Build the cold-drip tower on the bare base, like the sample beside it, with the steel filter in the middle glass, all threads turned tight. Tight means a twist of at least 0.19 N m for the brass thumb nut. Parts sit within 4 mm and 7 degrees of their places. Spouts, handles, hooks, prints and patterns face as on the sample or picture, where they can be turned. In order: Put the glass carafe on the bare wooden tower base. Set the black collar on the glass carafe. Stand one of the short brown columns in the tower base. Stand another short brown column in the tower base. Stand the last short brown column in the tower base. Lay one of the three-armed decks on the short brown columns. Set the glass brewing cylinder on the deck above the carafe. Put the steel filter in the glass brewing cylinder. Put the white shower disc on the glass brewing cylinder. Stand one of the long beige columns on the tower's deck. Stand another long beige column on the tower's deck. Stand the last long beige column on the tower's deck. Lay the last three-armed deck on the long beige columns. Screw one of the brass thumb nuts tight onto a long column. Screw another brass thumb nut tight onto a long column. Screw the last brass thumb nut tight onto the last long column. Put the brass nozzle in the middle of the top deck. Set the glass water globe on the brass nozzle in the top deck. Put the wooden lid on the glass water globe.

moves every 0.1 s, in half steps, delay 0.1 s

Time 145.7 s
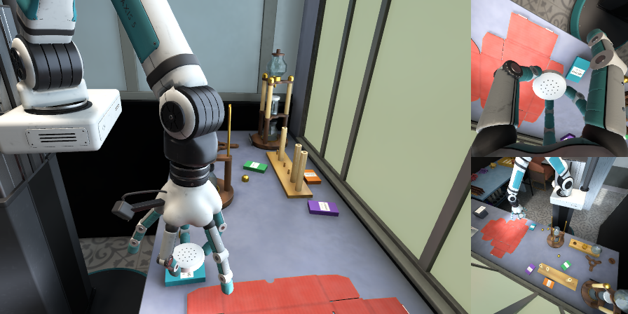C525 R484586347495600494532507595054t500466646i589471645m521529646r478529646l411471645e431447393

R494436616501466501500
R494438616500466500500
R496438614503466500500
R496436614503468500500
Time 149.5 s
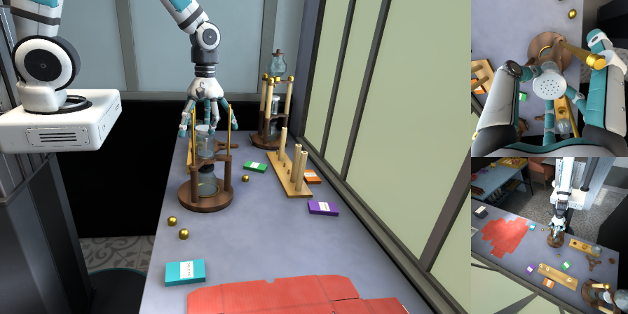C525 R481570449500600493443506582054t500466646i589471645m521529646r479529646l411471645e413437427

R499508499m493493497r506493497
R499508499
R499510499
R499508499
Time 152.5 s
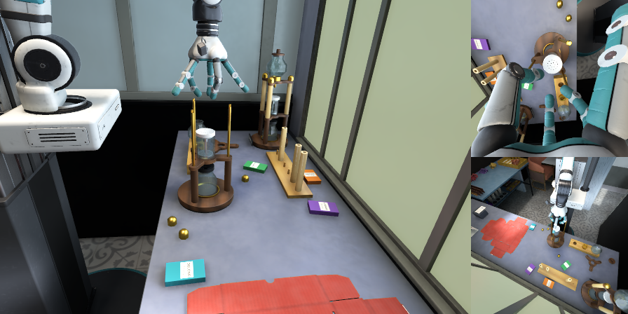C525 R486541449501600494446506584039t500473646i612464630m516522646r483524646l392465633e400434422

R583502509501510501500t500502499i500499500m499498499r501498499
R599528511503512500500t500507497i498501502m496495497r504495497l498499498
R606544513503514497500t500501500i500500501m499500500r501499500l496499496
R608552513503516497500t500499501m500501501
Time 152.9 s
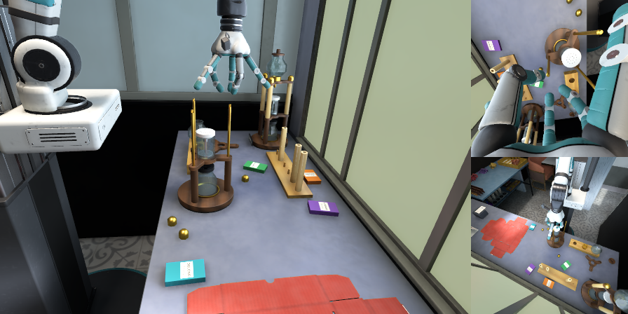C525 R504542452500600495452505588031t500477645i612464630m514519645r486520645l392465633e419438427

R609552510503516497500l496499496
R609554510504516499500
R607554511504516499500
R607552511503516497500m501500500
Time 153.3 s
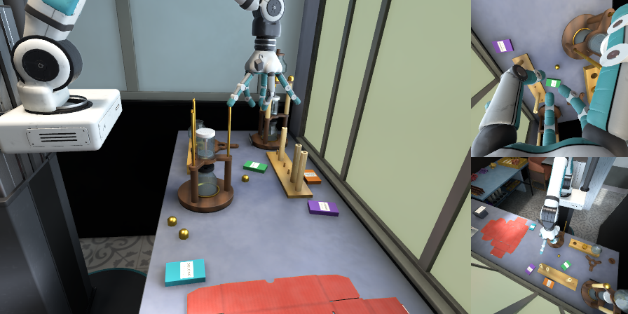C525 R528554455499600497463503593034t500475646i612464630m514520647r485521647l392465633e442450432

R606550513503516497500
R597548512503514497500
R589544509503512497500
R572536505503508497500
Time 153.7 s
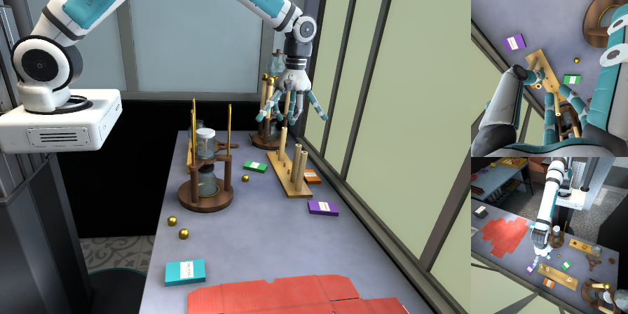C525 R550565458499600498474501596034t500475646i612464630m515520647r485521647l392465633e460466436

R556532506502506496500
R539538505500504497500
R528548504501504499500
R516546499
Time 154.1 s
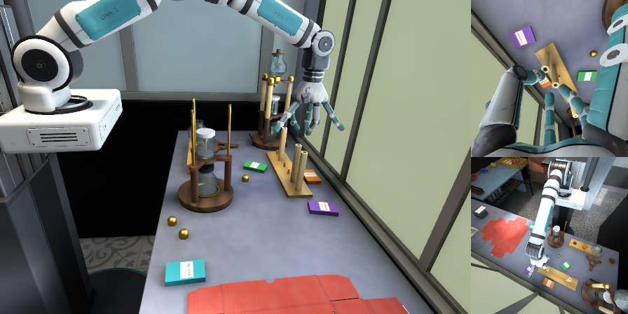C525 R561574459500600499478501597034t500475646i612464630m515520647r485521647l392465633e468478437

R506534497501502499500
R499514499
hold
hold
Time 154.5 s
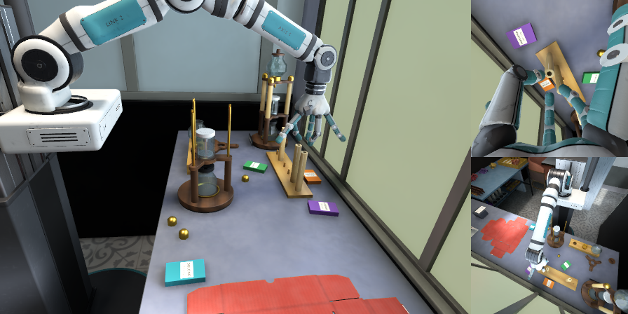C525 R563580459500600500479500598034t500475646i612464630m515520647r485521647l392465633e470481437

hold
R499508496
R499520496
R499532496
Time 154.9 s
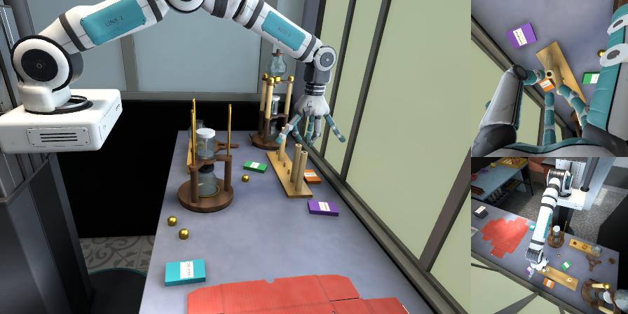C525 R563581459500600500479500598034t500475646i612464630m515520647r485521647l392465633e470481437

R499538496
R499542496
R497540497
R497530497
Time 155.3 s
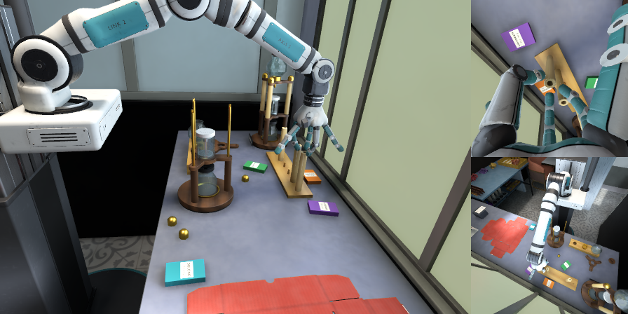C525 R563591459500600500479500598034t500475646i612464630m515520647r485521647l392465633e472486438

R497520497
R499508499
hold
hold
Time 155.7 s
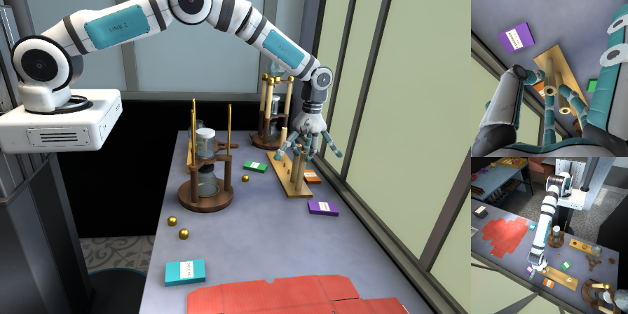C525 R563594459500600500479500598034t500475646i612464630m515520647r485521647l392465633e473487438

hold
R499500499500502500500t500503500m498497500r502497500l495498496
Rt500504500m497496500r503496500
R497500497t500504500m497496500r503496500
Rt500504500m496496500r503495500
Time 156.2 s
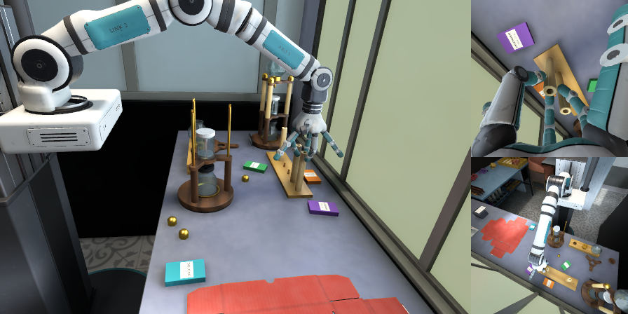C525 R563594459500600500480500598027t500478646i612464630m513517647r487518647l388463630e473488438

Rt500504500m496496500r503495500l499500499
Rt500504500m497495500r503495500
Rt500505500m497495499r504495499
R499498499t500501499m499498498r502498498
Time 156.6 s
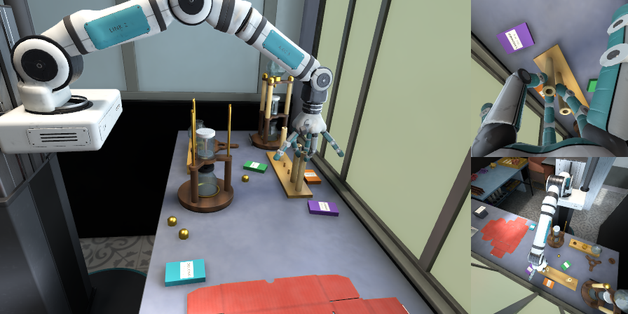C525 R563594459500600500480500598019t500481647i612464630m510514648r490514648l387463629e473487438

Rt500505497i498500502m497496497r503497497l502501502
Rt500508495i494502505m495494496r504494496l506502505
Rt500509495m495494496r505494496
Ri494502505l506502505
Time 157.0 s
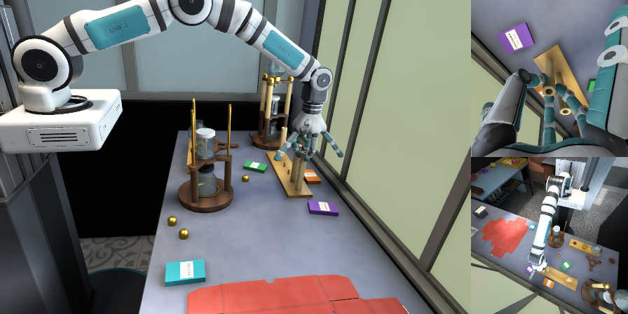C525 R563594459500600500480500598018t500482646i608465633m509514647r490513646l392465633e473488438

Ri494502505m496494496l506502505
Ri494502505l506502505
Ri494502504l506502504
R499494499i494502504l506502504
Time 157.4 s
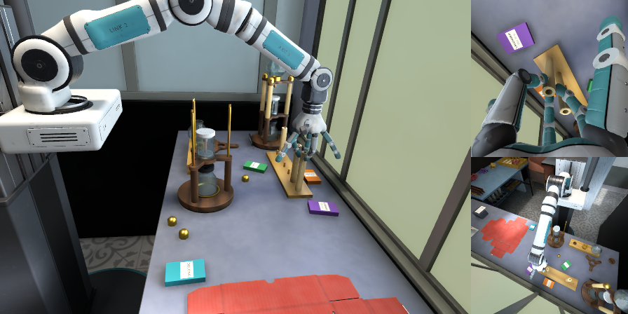C525 R563594459500600500480500598017t500482646i602467639m509514646r490513646l398467638e473488438

R499482499i494502504l507502504
R497464497i493502504l507502504
R497442497l507502504
R497420497l507502504
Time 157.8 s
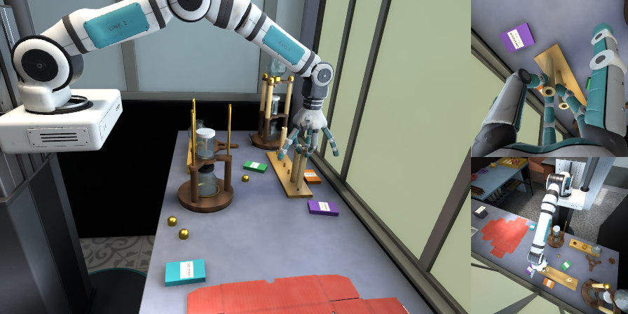C525 R563587459500600500480500598017t500482646i594469643m509514646r490513646l406469643e471484437

R492398497i497501501
R482384495
R465382494500502500500i497501501
R448386493
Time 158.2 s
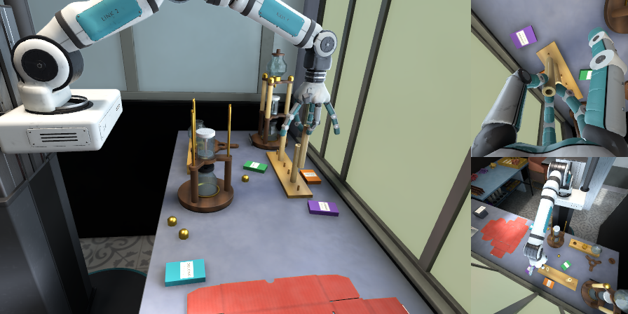C525 R559565458501600500480500598017t500482646i591470644m509514646r490513646l411471645e464471436

R430394491500502500500
R419404487500502500500
R406414485500504503500
R400422485500504503500
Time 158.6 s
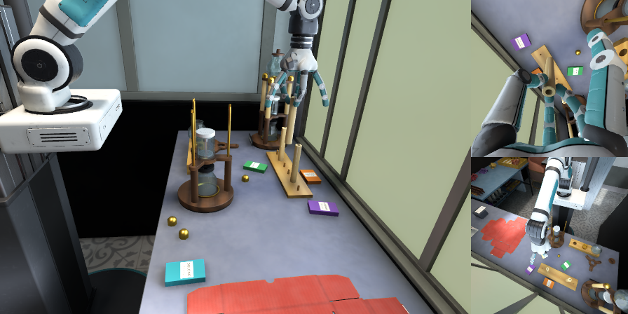C525 R543544456501600500482500598017t500482646i590471645m509514646r490513646l411471645e447453433

R397426485
R399424483499502501500
R399424483499504501500
R400426485
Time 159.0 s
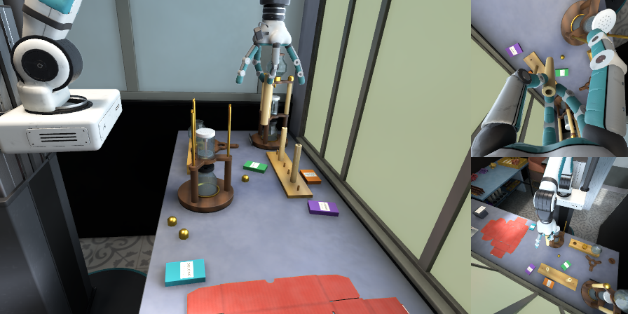C525 R521528454501600499485501599017t500482646i590471645m509514646r490513646l411471645e425440428

R404430487501502501500
R416436487
R433450488
R451464490
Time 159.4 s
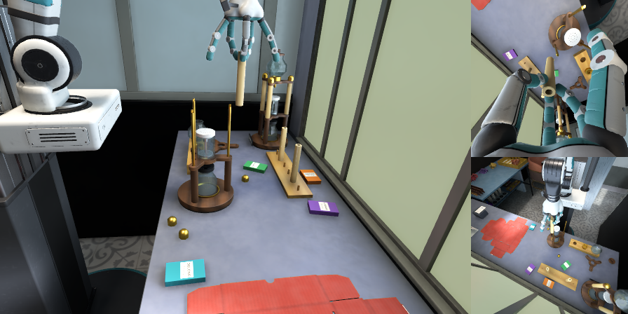C525 R503515451501600500486500599017t500482646i590471645m509514646r490513646l411471645e406435423

R471486494
R486504496
R494508497
hold
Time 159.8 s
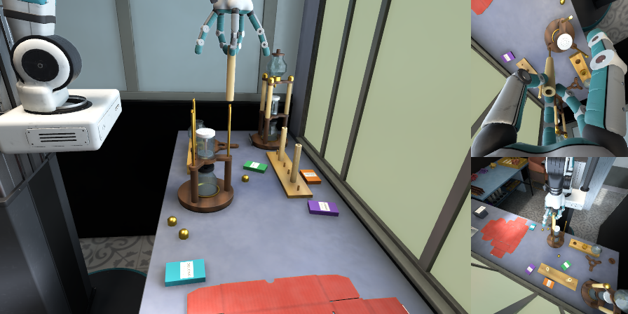C525 R499515451500600500485500599017t500482646i590471645m509514646r490513646l411471645e403435422

hold
hold
R499502499500502500500
R499504499
R500506500
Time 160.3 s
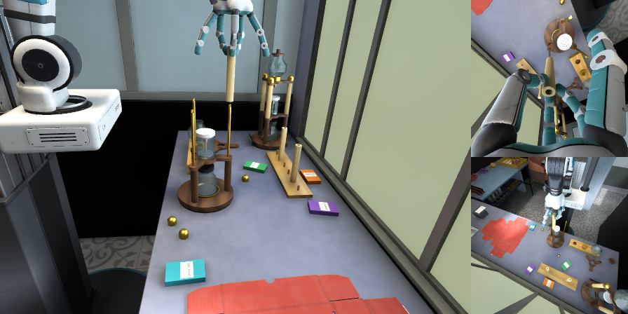C525 R499515451500600500486500599017t500482646i590471645m509514646r490513646l411471645e403435422

R501504499
R500506497
R499506499
R497508497
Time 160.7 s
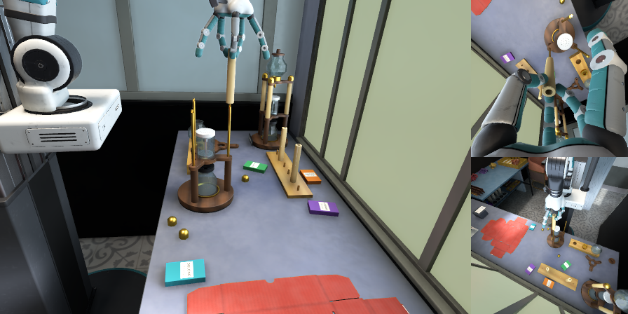C525 R500517451500600500486500599017t500482646i590471645m509514646r490513646l411471645e404435422

R497508497
R499508496
R499506499
hold
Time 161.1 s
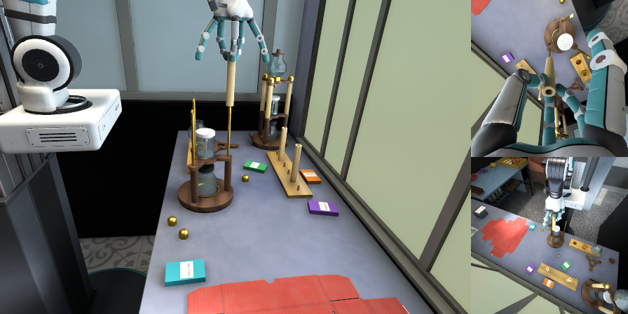C525 R500518451500600500486500599017t500482646i590471645m509514646r490513646l411471645e404435422

hold
hold
R499512496m497494497r506495496
R499526496
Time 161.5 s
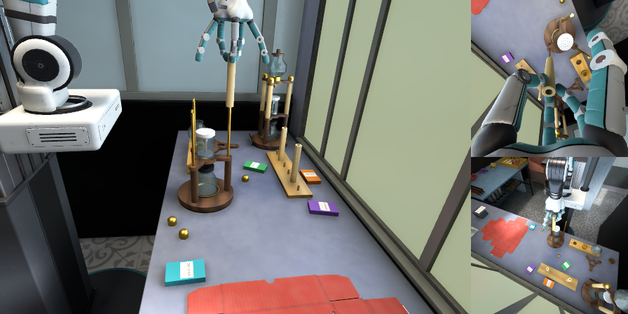C525 R500520451500600500486500599017t500482646i590471645m509513646r490513646l411471645e404435422

R497544497
R499558499
R499578499
R500590497
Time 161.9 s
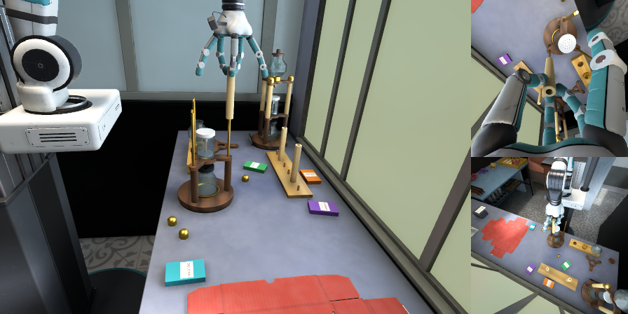C525 R500532451500600500486500599017t500482646i590471645m510513646r491513646l411471645e408435424

R499596496
R497592497
R497580497
R499564499
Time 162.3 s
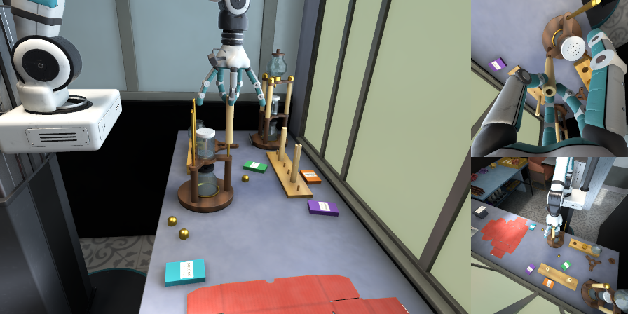C525 R500552451500600500486500599017t500482646i590471645m510513646r491513646l411471645e416437426

R497544497
R497528497
R497512497
Rm495494497r504494497
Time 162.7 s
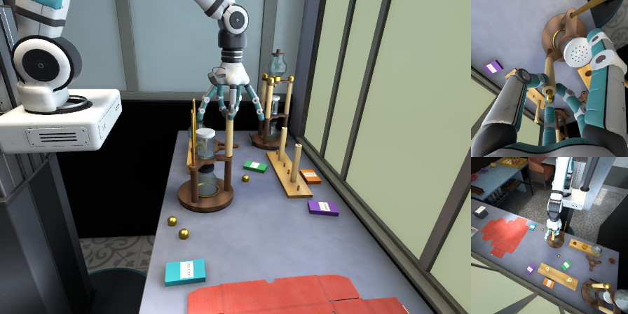C525 R500559451500600500486500599017t500483646i590471645m510513646r491513646l411471645e419438427

hold
hold
Rt500504498m498497498r502497498
Rt500501500m501500500r501500500
R499496499t500499500r500501500
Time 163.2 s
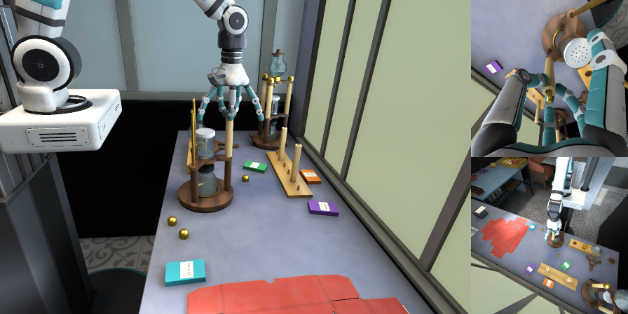C525 R500559451500600500486500599018t500482646i590471645m510514647r490514647l411471645e419438427

Rm501501500
R500496497t500499499r500501499
R499494496t500499499m501501499r499501499
R497482497t500496500m502503500r498503500
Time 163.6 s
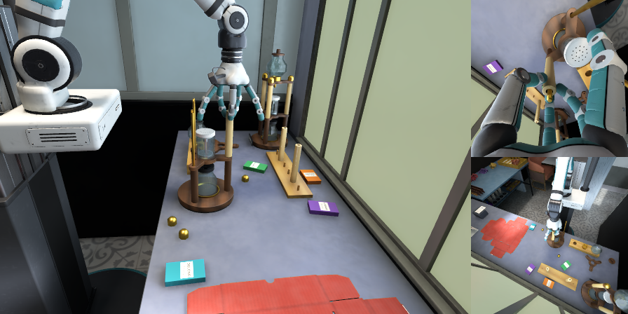C525 R500559451500600500486500599021t500480646i590471645m511515647r490515646l411471645e419438427

R497470497m502503500r498503500
R499462499i510497495m502504500r497503500l490497495
R499464499i513496492r498502500l487496492
R499476499i513496492l487496492
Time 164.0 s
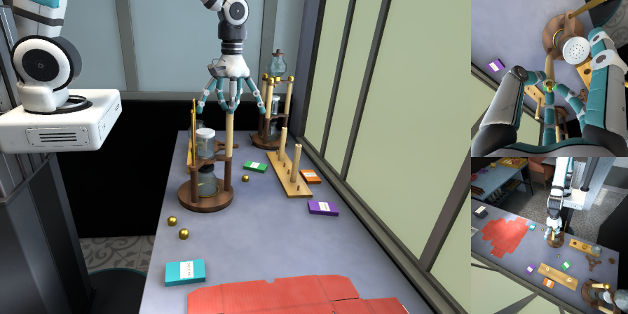C525 R500552451500600500486500599029t500477646i597469641m513518647r487518646l404469642e416437426

Ri513496491l489497492
Rl489496491
Ri508497494l491497492
R497496497t500498500i505498496m501502500r498502500l493498494
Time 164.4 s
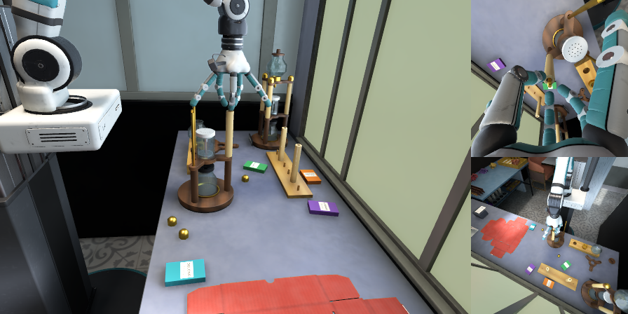C525 R500551451500600500486500599030t500477646i610464632m514519647r487518646l391465632e415437426

R497482497
R501466499
R511446501500498500500i501500499
R522436507
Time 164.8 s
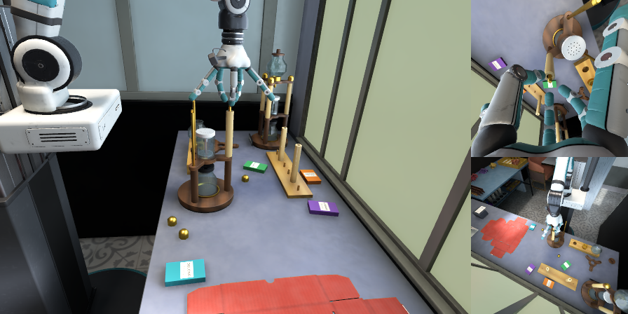C525 R501545452500600500486500599034t500475646i611464631m514521647r485520646l387464629e413437425

R540448515
R558472520500498500500i503499497
R581502527i503499497
R595526533500498500500
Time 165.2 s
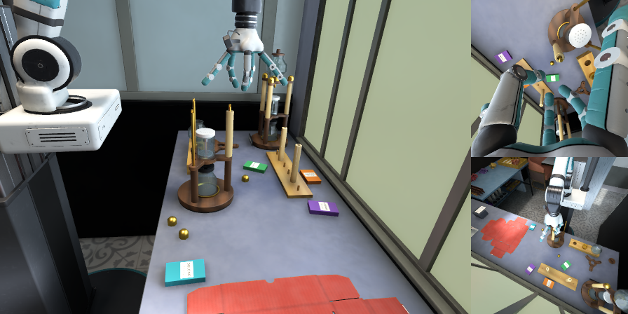C525 R513538456500600499485501599034t500475646i611464630m515521647r485520646l387464629e422439428

R604542538500498500500
R608548540501496499500
R607550538501496499500
R602548535
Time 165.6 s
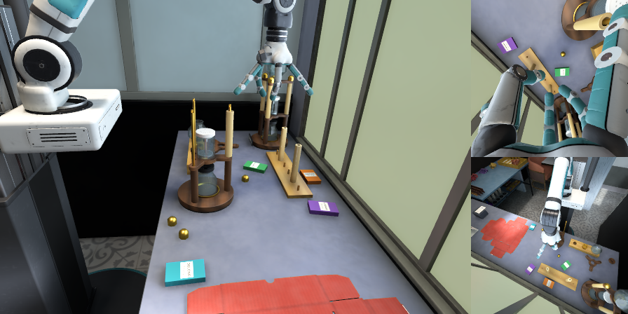C525 R536548465499600499482500598034t500475646i612464630m515521647r485520646l387464629e444452436

R595548533501498499500
R586554530501496499500
R574570525
R561584520
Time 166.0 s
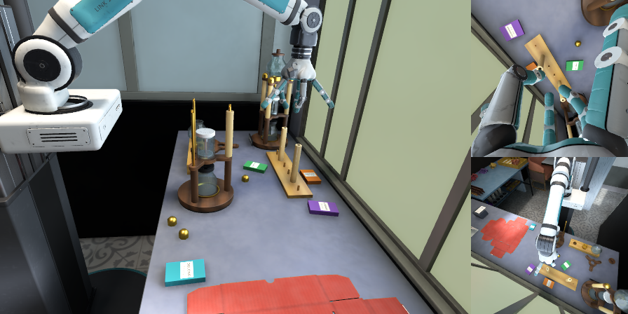C525 R555560472499600499480500598034t500475646i612464630m515521647r485520646l387464629e462471441

R540588512500498497500
R522580507
R507560502
R501540499
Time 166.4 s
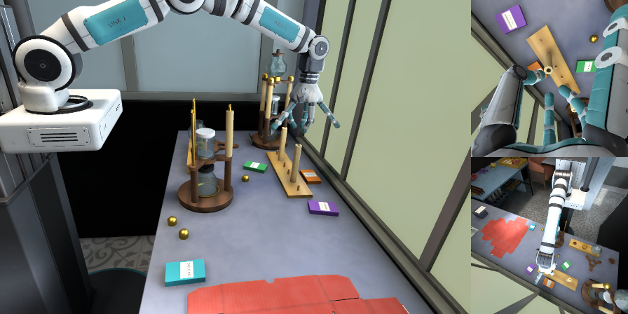C525 R561577474499600499479501598034t500475646i612464630m515521647r485520646l387464629e469483444

R499520496501500499500
hold
hold
hold
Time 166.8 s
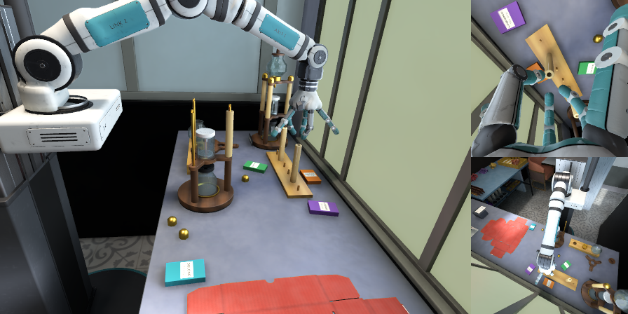C525 R561580474500600500479500598034t500475646i612464630m515521647r485520646l387464629e469484444

R499506499
R499518499
R499530499
R497538497501500499500
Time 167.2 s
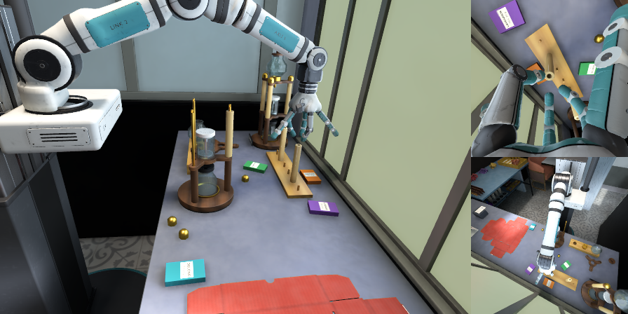C525 R561583474500600500479500598034t500475646i612464630m515521647r485520646l387464629e470485444

R497540497
R500536497
R499530499
R497520497
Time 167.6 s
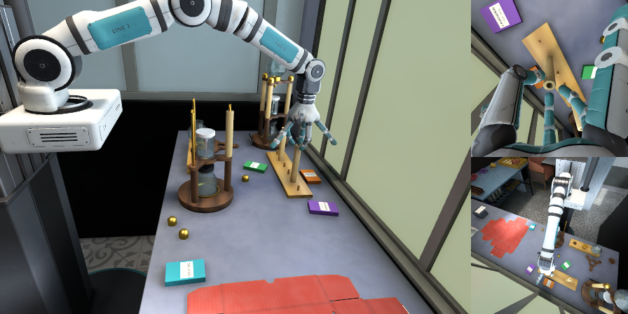C525 R561592474500600500479500598034t500475646i612464630m515521647r485520646l387464629e472489445

R497508497
hold
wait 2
R499500499t500502500i501500499m499497500r502498500
Rt500504500m498496500r503497500
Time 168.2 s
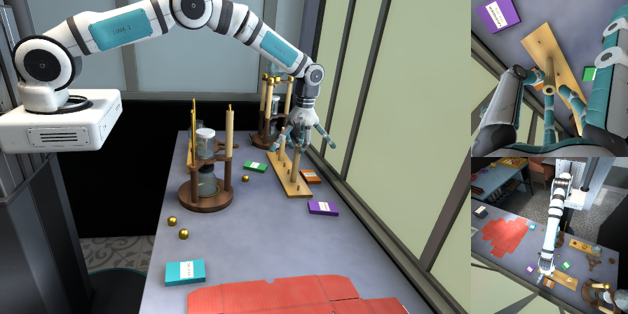C525 R561594474500600500479500598034t500475646i612464630m515521647r485520646l387464629e472490445

R499500499
Rt500504500m497496500r503496500
Rt500504500i502499498m497496500r503496500
R497498497t500504500m497496500
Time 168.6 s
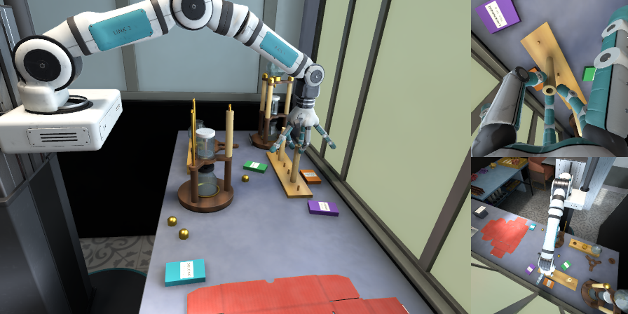C525 R561594474500600500479500598025t500479646i611464631m512517647r488517646l387464629e472490445

Rt500504500m497496500r503496500
Rt500499500m500499500r503496500
Rr503496500
Rt500503498m498496498r501498498l501500501
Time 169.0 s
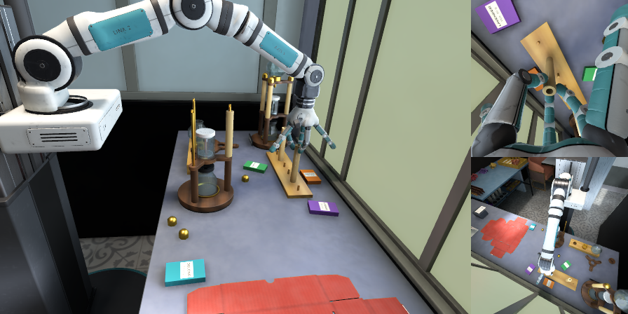C525 R561594474500600500479500598020t500481647i612464630m510515648r490514647l387464629e472490445

R499496499t500508496i498501502m495495496r502497497l505501505
R497482497t500506498i495502504m497496498r500500499l506502505
R497464497t500506498i494502505r501498499l506502505
R494438497t500506498i494502505m498495498r502497498l506502505
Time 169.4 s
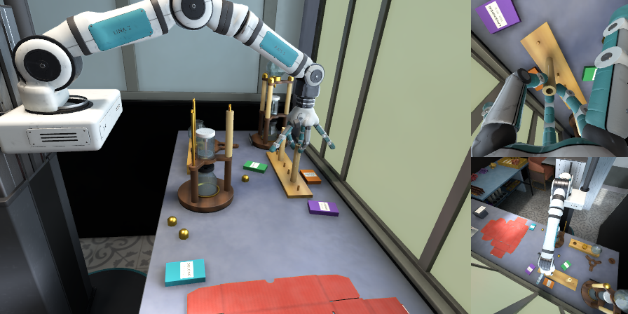C525 R561593474500600500479500598018t500482646i610464632m509514647r490513646l390464632e472489445

R488418495t500506497i497501503m498494497l506502505
R471398494i498500501m497493497r503496497l506502505
R449392492t500506497i499500501l506502504
R427398491500498500500t500507497i498501502
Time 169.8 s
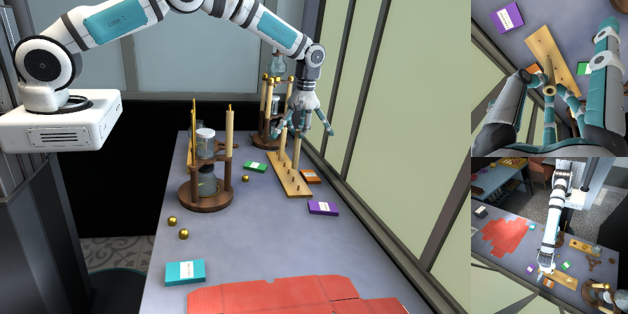C525 R557574473501600500479500598018t500482646i602467639m510514647r490513646l398467638e464473442

R411412488t500508496i496502503m497493496l503501502
R400422488i498501502m496492495r503495497l504501503
R394426487500498503500l505501503
R390428486500496503500m497492496l502501501
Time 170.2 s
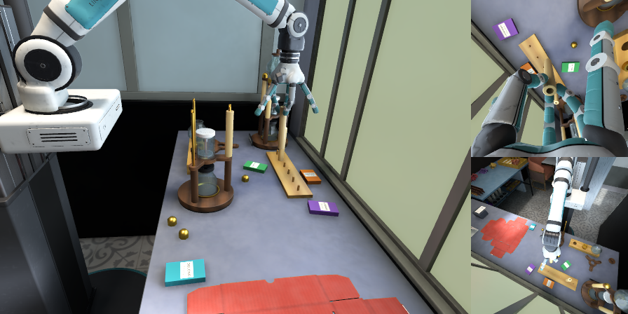C525 R538556471501600500478500598017t500482646i598468641m510514647r490513646l402468641e445453438

R392428485l499500499
R390428486500498500500l500500499
R392428487499496501500t500509495i499500500l502501501
R390428486
